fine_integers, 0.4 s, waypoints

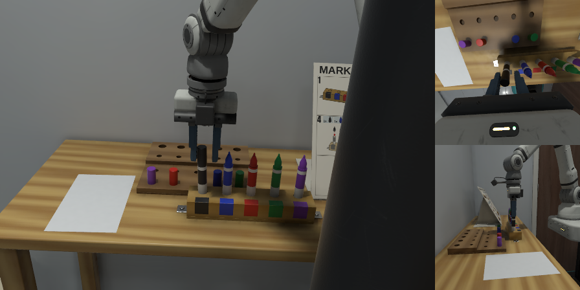R 492 201 125, 0 0 -100, -6 -100 0, 30. Base. Camera -177 219 463, 90 -6 -43, -4 -100 4
49178,20098,12504,-31384,937,66,2952,0,0,0

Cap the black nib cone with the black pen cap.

49222,20083,13173,-31430,943,66,3116,-1,0,0
